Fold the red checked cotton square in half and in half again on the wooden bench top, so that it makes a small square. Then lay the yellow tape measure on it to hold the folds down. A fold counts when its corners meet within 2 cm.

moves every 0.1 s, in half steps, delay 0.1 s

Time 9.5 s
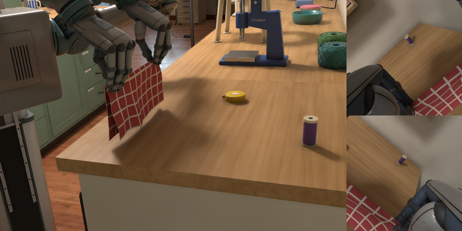C522 R471555436500600500594500465000t516532620i521546618m504546622r488548619l472550606e366496415 L487553477500600500406500535000t516462622i522449620m507447623r487452619l472450606e488530567

hold
hold
hold
hold
hold
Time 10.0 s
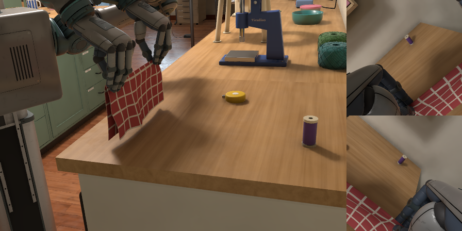C522 R471555436500600500594500465000t516532620i521546618m504546622r488548619l472550606e366496415 L487553477500600500406500535000t516462622i522449620m507447623r487452619l472450606e488530567

hold
hold
hold
hold
hold
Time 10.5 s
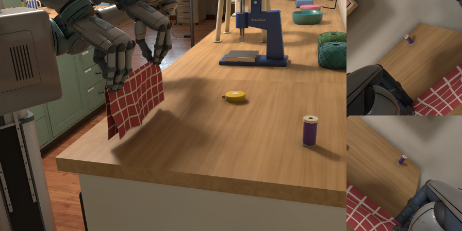C522 R471555436500600500594500465000t516532620i521546618m504546622r488548619l472550606e366496415 L487553477500600500406500535000t516462622i522449620m507447623r487452619l472450606e488530567

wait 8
R503502499 L503502499
R513514495 L515514493
R530528489 L530528489
R540538484 L541538487
R544540482 L545540484
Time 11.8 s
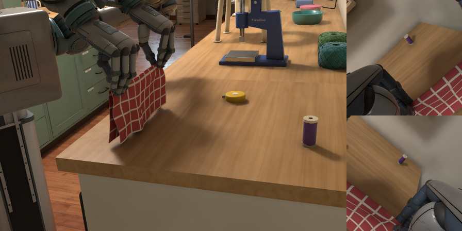C522 R473556435500600500594500465000t516532620i521546618m504546622r488548619l472550606e369497415 L489555476500600500406500535000t516462622i522449620m507447623r487452619l472450606e488531567

R544540482 L546540483
R543540483 L543540483
R544542482 L546540483
R544540482 L546540483
R547538481 L547538481
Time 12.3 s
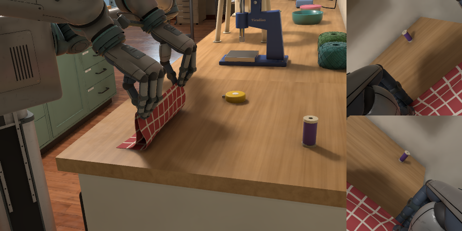C522 R485567431500600500594500465000t516532620i521546618m504546622r488548619l472550606e380504415 L501566472500600501406499535000t516462622i522449620m507447623r487452619l472450606e489534566

R548534479 L548536482e507510490
R548534479 L548534482
R547532481 L548532482
R543528483 L545526484498500499500
R535522485 L536520486
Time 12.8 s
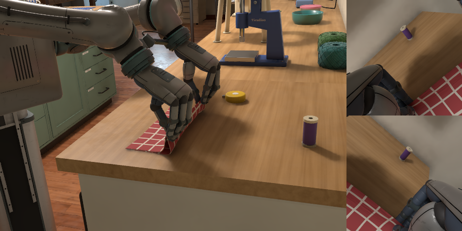C522 R498577426500600500594500465000t516532620i521546618m504546622r488548619l472550606e391513417 L513576467500600501406499535000t516462622i522449620m507447623r487452619l472450606e491535563

R518512491 L520512492
L507504497
R500498500
hold
hold
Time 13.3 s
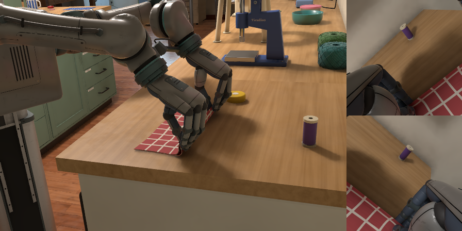C522 R504581423500600500594500465000t516532620i521546618m504546622r488548619l472550606e395517418 L520580465500600500406500535000t516462622i522449620m507447623r487452619l472450606e492535562

R501500498t504534482l501498500 L503500499l501502500
R504500498t502525489i499493496m500499497r499508501l499504501 Lt503472484i498512494m497505496r499493501l499495501
R505498496t500503499i500515504m500514501r499519502l498514502 L506498499t500499497i499490502m497488500r499481502l497483502
R507498497t499486502i500524504m500525501r499530501l500524502 L507498497t500519500i499479503m499474501r499470501l500476502
R507498497t498481503i500529504m501526501r500519499l500522500 L508496496t500524500i500474502m499477500r500481499l501478500
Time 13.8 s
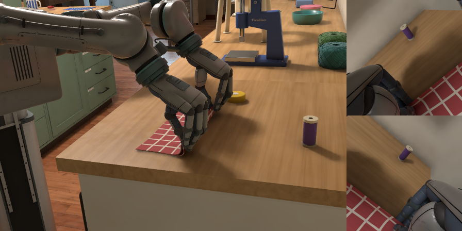C522 R505580423500600500594500465001t517535620i521550619m503551622r487555621l472554607e396518419 L520579465500600500406500535000t515461622i521447620m505445623r487445621l471445607e492535561

R508496498t499482502i500521501m501515499r501509498l501513499 L509496497t500522501i500480501r502491498
R508494498t500493500i500510500m500509499r501505499l501509499 L508494498t500509500i500491500r501495498l501492499
R508492498 L507490497i500498500
R509488497500502500500r500503500 L509486497
R509482494 L511482495r500499500
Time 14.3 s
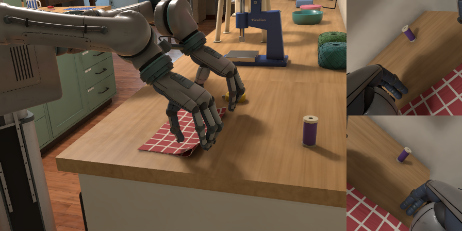C522 R507579422500600500594500465046t515517622i521578623m504577623r487578620l472579607e397519420 L523578464500600500406500535047t515483622i521421623m504422623r487422619l472421607e492534560

R506468495 L506470495l500499500
R502454494 L502458494
R491448489 L490454490500506500500
R481450482 L479460488500512500500
R480464484 L476474489500522500500
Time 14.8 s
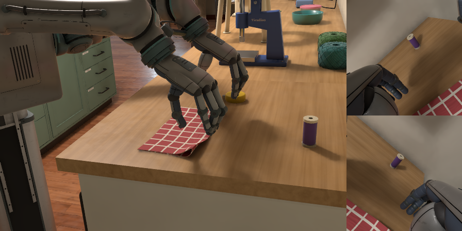C522 R508571421500600500593500464046t515517622i521578623m504578623r487578620l473580607e397516421 L524570463500600500407500536047t515483622i521422623m504422623r487421619l472420607e492531559

R482480488 L481486492500532500500
R485488490 L483494493499536502500
R483488489 L483496493499536502500
R480488486 L480498491500538500500
R477490487 L475498490500538500500
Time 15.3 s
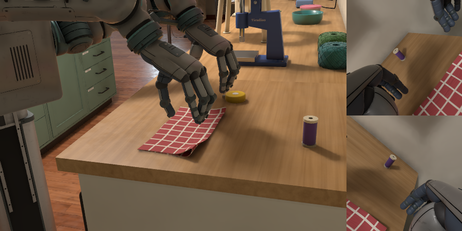C522 R503563417500600500593500464046t515517622i521578623m504578623r487578620l473580607e392512418 L518565460500600500421500561047t515483622i521422623m504422623r487421619l472420607e491532561

R479492488 L474500489499536502500
R482492488 L474500489499536502500
R482490488 L474502489500536500500
R481492489 L474504489500536500500
R483492489 L475504490499536502500
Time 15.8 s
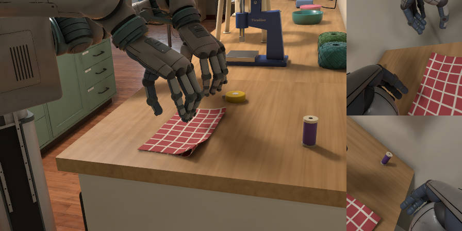C522 R497561413500600500593500464046t515517622i521578623m504578623r487578620l473580607e387510415 L511565457500600501447499584047t515483622i521422623m504422623r487421619l472420607e491534563

R485494490 L478504493499536502500
R485492490 L480506494500536500500
R486492493 L480508491500536500500
R485492490 L478508490500536500500
R485494490 L477508491500536500500e505506493
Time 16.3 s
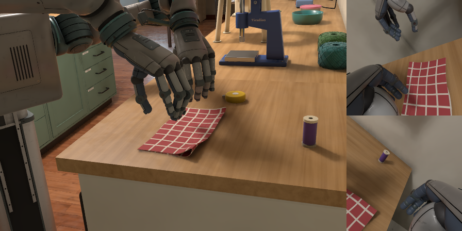C522 R493559411500600500593500464046t515517622i521578623m504578623r487578620l473580607e382509413 L505567454500600501478499598047t515483622i521422623m504422623r487421619l472420607e491534563

R487494491 L477508491499536502500
R487494491 L480510491499536502500
R486494493 L480510491500538500500
R486494493 L480510491500536500500
R488494492 L481510492500536500500
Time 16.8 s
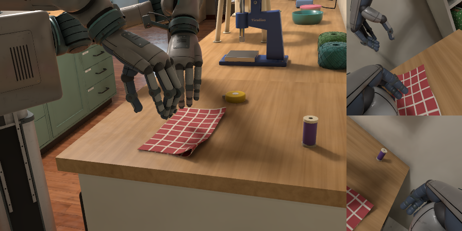C522 R490557408500600500593500464046t515517622i521578623m504578623r487578620l473580607e378508411 L499569452500600501509499600047t515483622i521422623m504422623r487421619l472420607e492534559

R490494493 L481510492500534500500
R493496495 L488506497500522500500
hold
hold
hold
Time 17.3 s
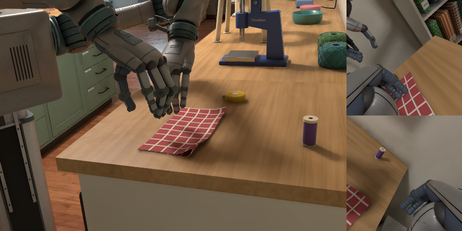C522 R487556406500600500593500464046t515517622i521578623m504578623r487578620l473580607e376507410 L495571451500600501536499593047t515483622i521422623m504422623r487421619l472420607e494534556

L506520502500500500500
L509538501500502500500
L509546501
L506542502500502500500
L503534502
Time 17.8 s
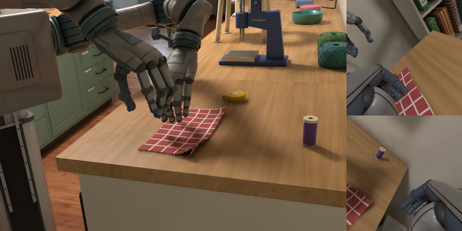C522 R487556407500600500593500464046t515517622i521578623m504578623r487578620l473580607e376507410 L496578451500600501536499593047t515483622i521422623m504422623r487421619l472420607e494535556

L502526501
L500514500
hold
L500508500t500499500
hold
Lm500500501
